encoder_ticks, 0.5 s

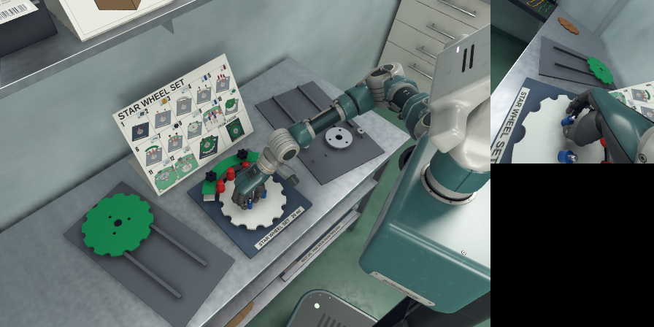R joints 48 53 -84 108 56 -35 5, 438 -80 833, -4 3 -100, 57 82 0, 21, tips 15 29 124, 24 66 126, 6 64 125, -10 40 63, -21 39 56. Torso joints 781. Base. Camera 147 420 1812, 31 -51 -80, -85 -53 1
2593,2653,1098,3278,2690,1646,2102,21,15,29,124,24,66,126,6,64,125,-10,40,63,-21,39,56,781,0,0,2048

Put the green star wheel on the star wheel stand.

2654,2690,1112,3356,2730,1584,2127,21,14,29,124,24,65,126,6,65,125,-10,40,66,-22,39,59,782,0,0,2048
